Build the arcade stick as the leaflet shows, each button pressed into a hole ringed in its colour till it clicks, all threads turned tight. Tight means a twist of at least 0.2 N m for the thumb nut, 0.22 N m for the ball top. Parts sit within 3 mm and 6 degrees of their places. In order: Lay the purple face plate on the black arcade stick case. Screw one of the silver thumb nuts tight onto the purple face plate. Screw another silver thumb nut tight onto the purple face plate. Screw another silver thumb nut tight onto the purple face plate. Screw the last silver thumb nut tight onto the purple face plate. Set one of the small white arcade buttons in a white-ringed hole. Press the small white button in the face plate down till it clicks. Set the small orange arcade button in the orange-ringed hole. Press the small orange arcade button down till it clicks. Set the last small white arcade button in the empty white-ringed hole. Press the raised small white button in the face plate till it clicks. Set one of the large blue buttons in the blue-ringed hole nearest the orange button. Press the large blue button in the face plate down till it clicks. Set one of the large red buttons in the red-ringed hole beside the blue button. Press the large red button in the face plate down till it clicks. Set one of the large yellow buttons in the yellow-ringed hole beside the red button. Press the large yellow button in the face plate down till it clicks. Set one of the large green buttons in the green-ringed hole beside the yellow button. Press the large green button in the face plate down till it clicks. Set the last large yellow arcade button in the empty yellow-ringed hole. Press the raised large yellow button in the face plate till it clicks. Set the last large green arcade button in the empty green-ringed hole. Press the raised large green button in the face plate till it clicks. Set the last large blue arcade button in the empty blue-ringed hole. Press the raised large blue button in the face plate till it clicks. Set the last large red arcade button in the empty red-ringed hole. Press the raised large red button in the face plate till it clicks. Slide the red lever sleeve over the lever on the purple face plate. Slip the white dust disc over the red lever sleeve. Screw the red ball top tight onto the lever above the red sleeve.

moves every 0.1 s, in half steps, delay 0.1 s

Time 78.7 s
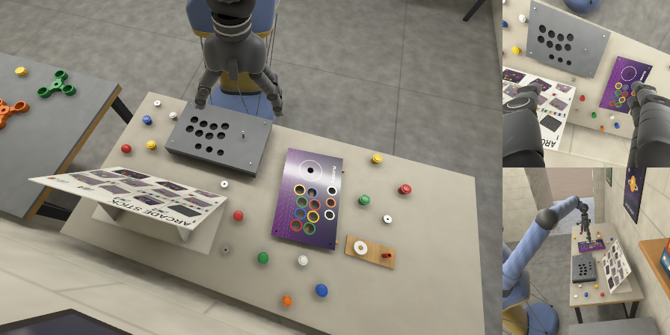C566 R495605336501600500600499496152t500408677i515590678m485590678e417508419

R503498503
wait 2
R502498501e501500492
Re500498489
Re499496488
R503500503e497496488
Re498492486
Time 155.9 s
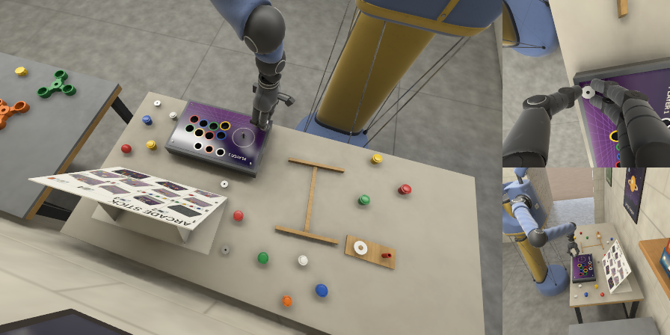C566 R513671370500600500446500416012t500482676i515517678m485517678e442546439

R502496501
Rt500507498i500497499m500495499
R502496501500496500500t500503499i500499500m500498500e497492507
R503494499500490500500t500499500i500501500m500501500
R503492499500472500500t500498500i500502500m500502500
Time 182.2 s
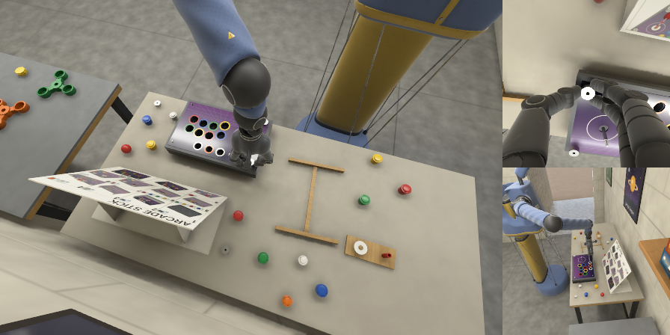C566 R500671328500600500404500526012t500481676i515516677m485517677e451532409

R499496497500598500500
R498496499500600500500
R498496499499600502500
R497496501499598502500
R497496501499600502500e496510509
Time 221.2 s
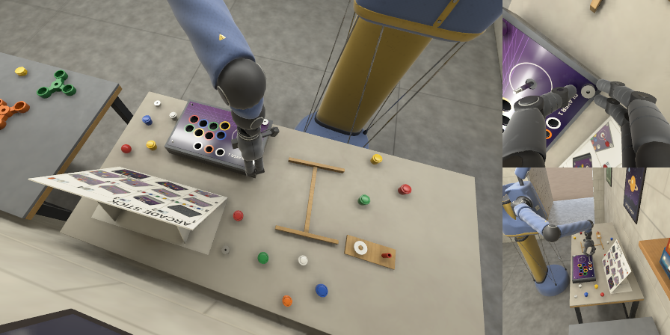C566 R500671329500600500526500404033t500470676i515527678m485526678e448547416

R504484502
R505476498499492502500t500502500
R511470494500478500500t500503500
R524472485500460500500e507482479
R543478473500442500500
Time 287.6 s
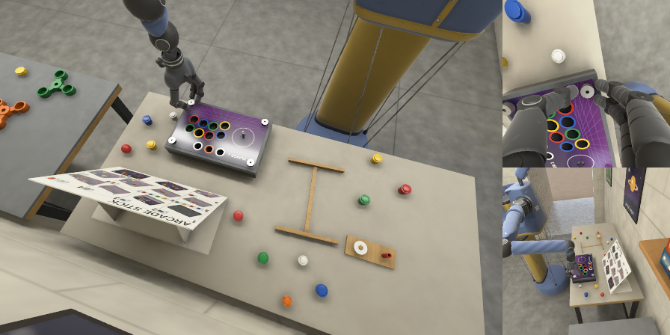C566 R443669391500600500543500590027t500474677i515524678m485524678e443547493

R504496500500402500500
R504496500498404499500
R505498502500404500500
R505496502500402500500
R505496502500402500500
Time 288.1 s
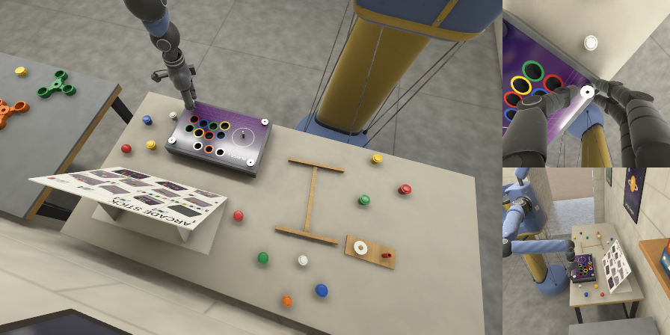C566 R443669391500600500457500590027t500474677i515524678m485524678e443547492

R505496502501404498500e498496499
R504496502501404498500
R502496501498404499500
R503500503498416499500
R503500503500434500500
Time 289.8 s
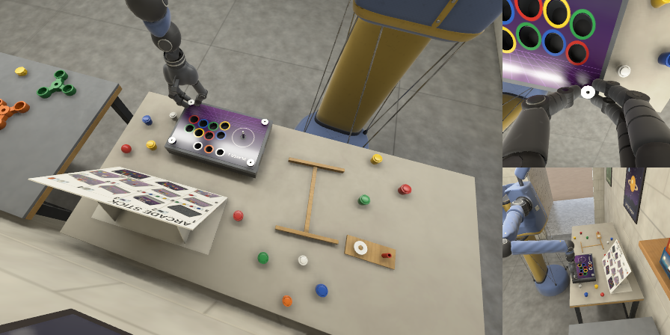C566 R444670391500600500402500522017t500480677i515519679m485518679e443547493

R503496499502578501500t500507497i500495498m500494497e497496492
R501496498499592502500t500509496i500494497m500493497
R501496498499598502500t500507497
R500496500499600502500t500508497i500495498
R500496500500598500500i500495499
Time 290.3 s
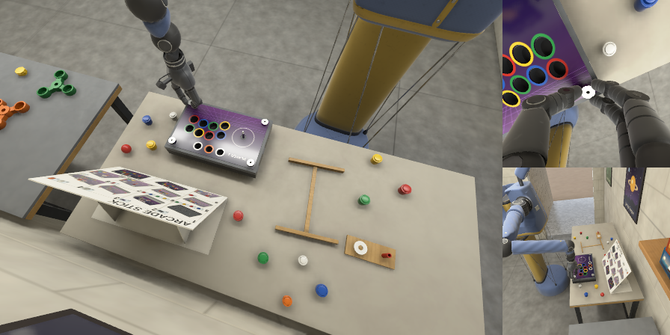C566 R444670391500600500448500586012t500482676i515517677m485517678e443547492

R500496500500598500500
R500496500502600501500
R499496502501600503500e498498495
R499496502499598502500
R499496502499598502500
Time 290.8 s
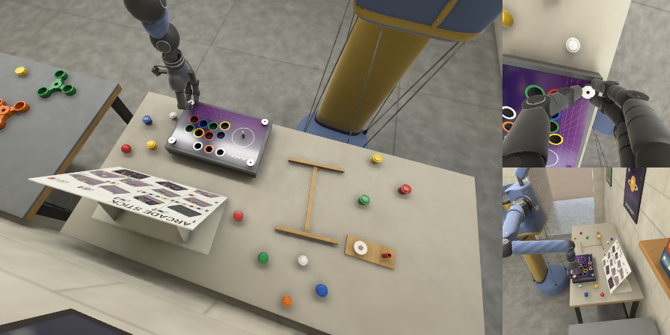C566 R443670390500600500535500594012t500482676i515517678m485517678e443547492

R500496504500598500500
R501496503500600500500
R501496503502598501500
R501496503502598501500
R503496503499598502500e498494499
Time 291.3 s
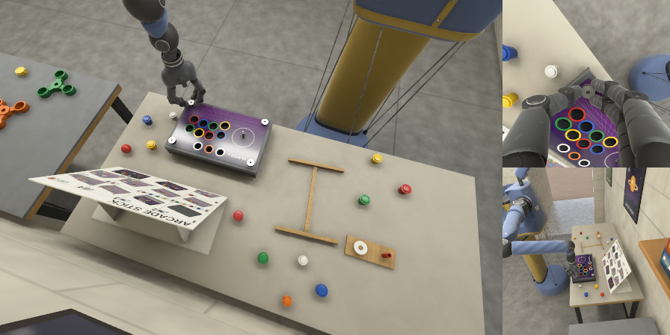C566 R442670391500600500595500532012t500482676i515517678m485517678e443548492

R502496505499600502500
R502496505500598500500
R505496504500598500500
R505496504502600501500
R505496504502598501500
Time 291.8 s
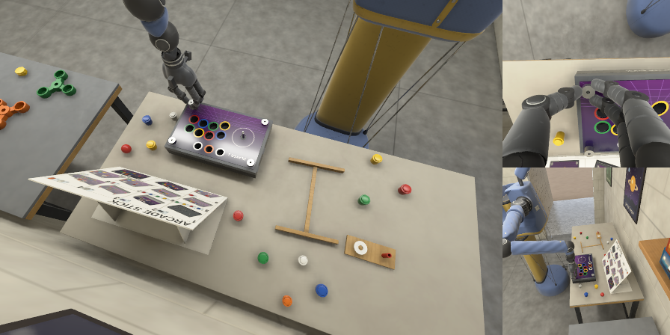C566 R443670392500600500584500445012t500482676i515517678m485517678e443547493

R505496502499598502500
R505496502499598502500
R505496502500598500500
R506496501500600500500
R506496501500598500500e498496499
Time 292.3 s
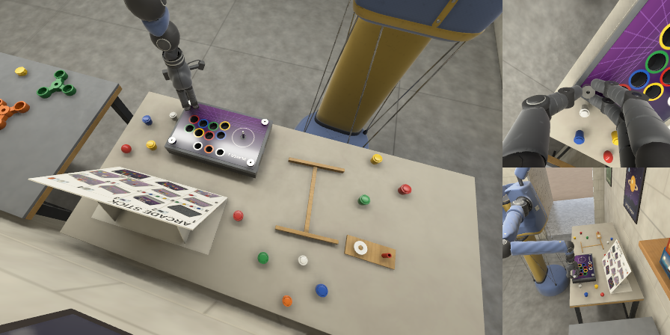C566 R443670392500600500509500400012t500482676i515517678m485517678e444548494

R506496501500598500500
R506496501500598500500
R506498501502598501500
R505496498502600501500
R505496498499594502500
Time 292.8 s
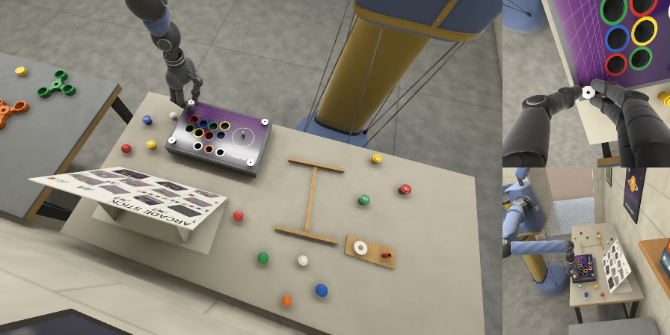C566 R444670392500600500428500431012t500482676i515517678m485517678e443548493

R505498498499580502500
R503496499500562500500
R503496499500534500500
hold
hold
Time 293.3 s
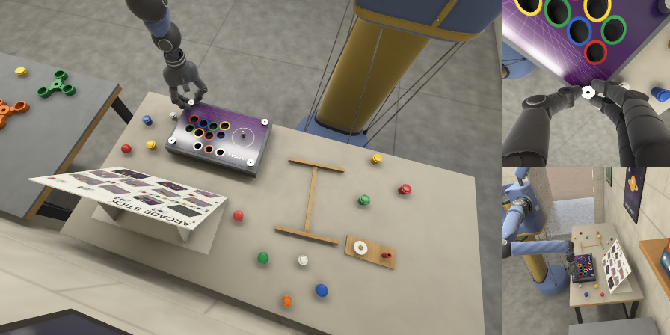C566 R444670392500600500405500470012t500482676i515517678m485517678e443549494

Rt500506498
R503496499500496500500t500503499i500497499m500497499
R503494499500488500500t500499500i500501500m500501500
R502492501500470500500t500499500i500502500m500502500
R502492501500450500500t500498500i500503500m500503500e498494495
R502494501500428500500t500497500i500504500m500504500
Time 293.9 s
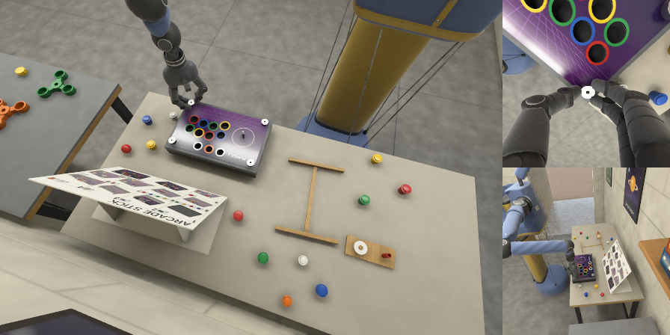C566 R444670392500600500410500456016t500480676i515519678m485518678e443548493

R502494501500412500500t500495500i500505500m500506500
R500496504500406500500t500495500
R501496503500404500500t500497500
R501496503500404500500
R502496501501404498500
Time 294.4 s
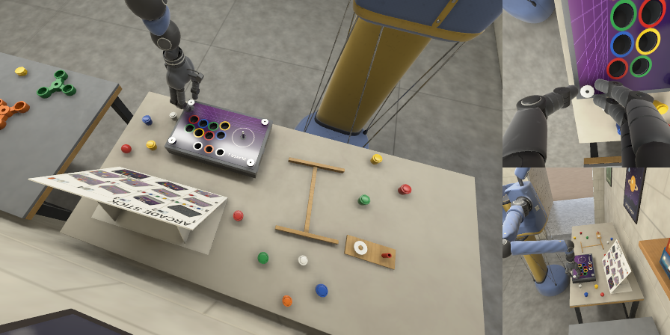C566 R444669392500600500470500405028t500474677i515524678m485524678e443548494

R499496502501402498500
R500496500500402500500e498494499
R500496500498404499500
R501496498500404500500
R502498501500404500500
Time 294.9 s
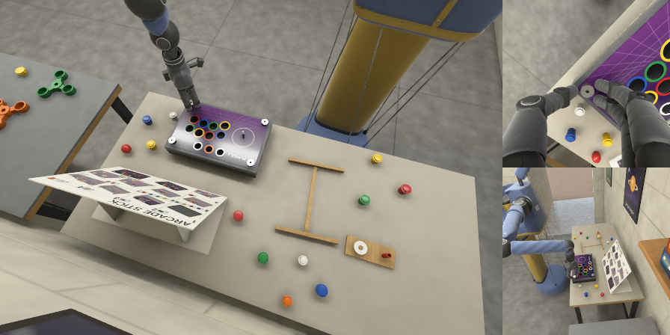C566 R443669392500600500555500417028t500474676i515524678m485525678e443547493

R503498499500404500500
R502498501500402500500
R503496499500404500500
R503496499500402500500e498494499
R503496499500402500500
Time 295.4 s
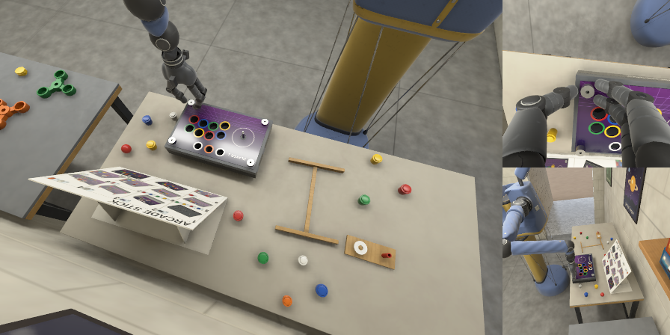C566 R443670391500600500599500490028t500474676i515524678m485525678e443547493

R503496499500402500500
R503496499501402498500
R503496499500404500500
R504498500498404499500
R504498500498404499500
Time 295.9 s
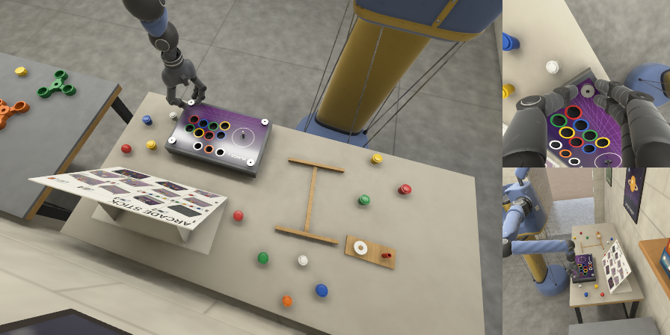C566 R443670391500600500570500571028t500474676i515524678m485525678e443547493

R504496500500404500500e498494499
R504496500500404500500
R504494500500404500500
R505498502500402500500
R505498502500402500500
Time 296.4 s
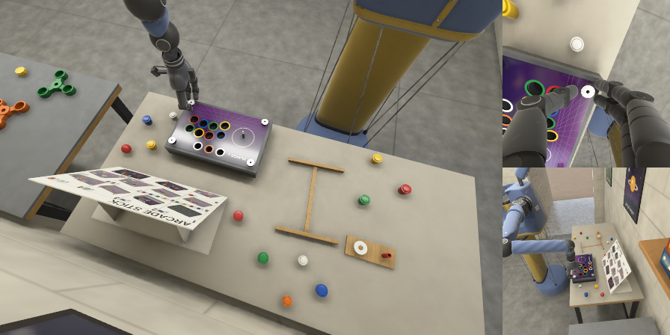C566 R443669391500600500490500600028t500474677i515524678m485525678e443547492

R505496502500402500500
R505494502501404498500
R505496504501404498500
R504498502498408499500e498494499
R504500502498420499500
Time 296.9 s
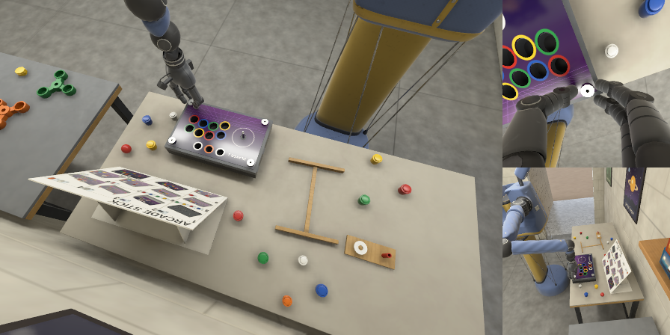C566 R444669391500600500417500555028t500474676i515524678m485525678e443546493

R502500501500438500500
R503502503500464500500
hold
R504496502500498500500
hold
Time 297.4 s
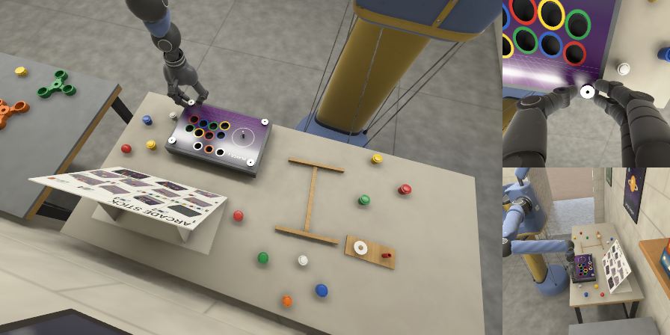C566 R444670391500600500402500521028t500474676i515524678m485525678e443546493

hold
R502496501500502500500t500504500i500496500m500496500
R502496501500506500500t500508500i500494500m500493500
R504496500500508500500t500503499i500498499m500498499
R504496500500512500500t500502500i500498500m500498500
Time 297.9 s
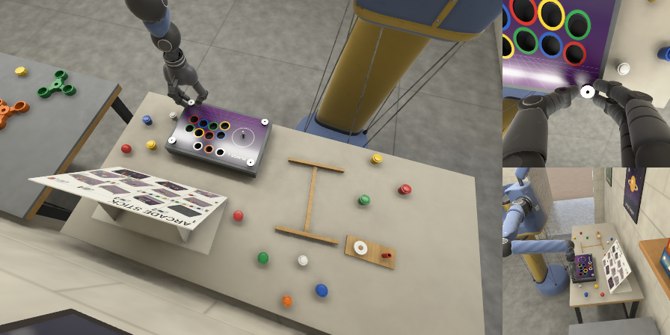C566 R444670391500600500403500523019t500479677i515520678m485520678e443546492

R503496499499532502500t500499500i500496500m500496500
R502496501499556502500i500496501m500497501
R502496501500578500500i500496500m500496500
R503498499500592500500t500502500i500499500m500499500
R501498498502600501500t500505498i500497498m500497498
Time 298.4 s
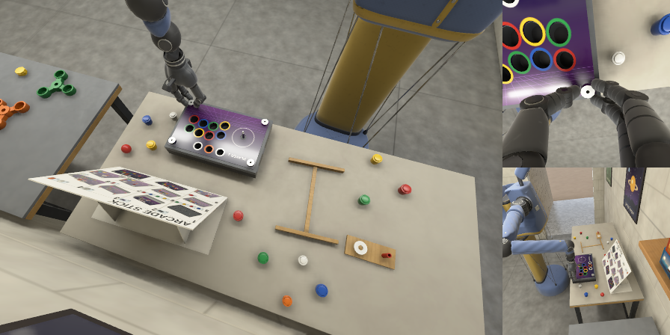C566 R444670391500600500423500564017t500478676i515517678m485518678e443547492

R503498499502600501500t500508498i500495498m500495498
R503496499499602502500t500508497i500495498m500494498e499500497
R500496500499600502500i500494498
R500496500499600502500m500494498
R501496503500598500500
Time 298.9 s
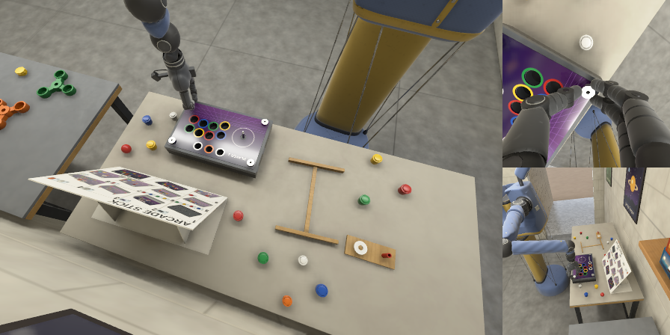C566 R443670390500600500504500600013t500481676i515517678m485518678e443547492

R501496503500600500500
R501496503500602500500e498496499
R501496503501600503500
R502496501501600503500
R501496503500600500500
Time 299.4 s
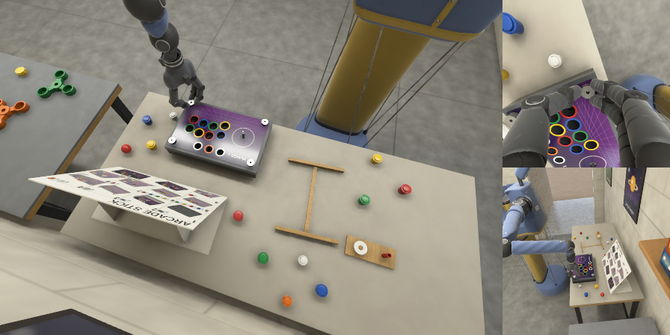C566 R443670391500600500581500558013t500481676i515516678m485517678e443547492

R501496503500600500500
R501496503500600500500
R503496503499600502500
R503496503501600503500
R504496502502600501500e498498495
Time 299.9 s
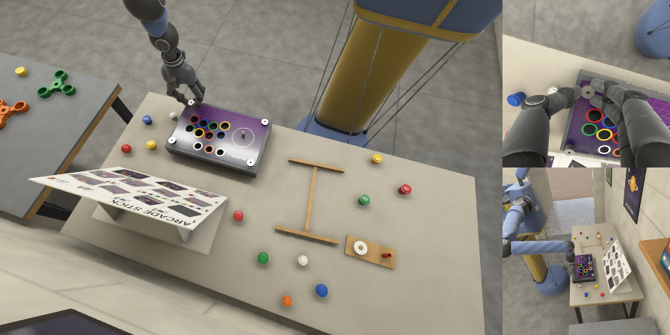C566 R443670391500600500598500480013t500481676i515516678m485517678e443548493

R504496502500600500500
R504496502499598502500
R505496502499598502500
R505496502500596500500
R504496500500596500500
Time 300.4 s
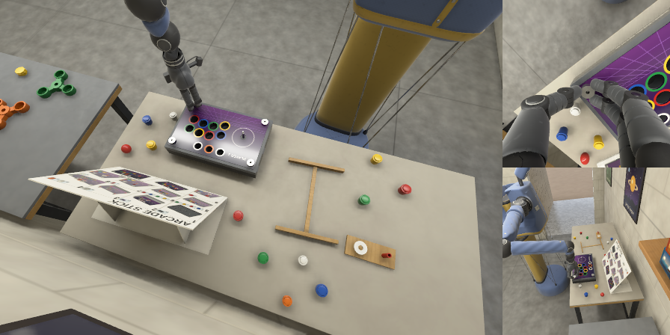C566 R443670392500600500538500407013t500481676i515516678m485517678e443548494

R506496501500598500500
R506496501500596500500e498496499
R504496500500594500500
R504496500501596503500
R504496500501596503500
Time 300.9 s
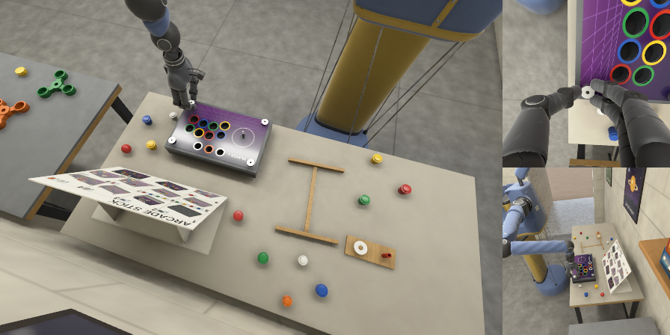C566 R444670392500600500453500412013t500481676i515516677m485517678e443548493

R505496498500596500500
R505496498500584500500
R504496500500568500500
R504496500500540500500
R504496500500516500500
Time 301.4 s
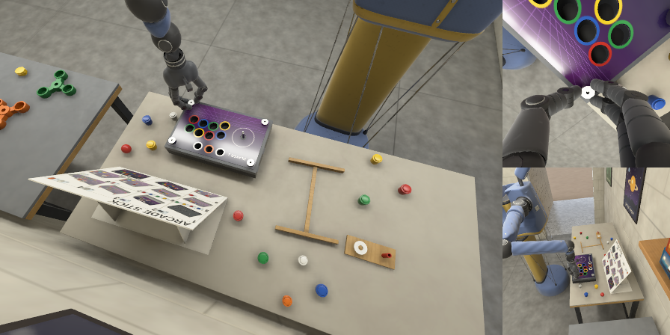C566 R444670391500600500406500466013t500481676i515516678m485517678e443549493

Rt500506498i500496498m500496498
Rt500507498i500495498m500495498
Rt500506498i500496498
R502496501499496502500t500502499i500498499m500498499
R502494501499492502500t500499500i500500501m500501500
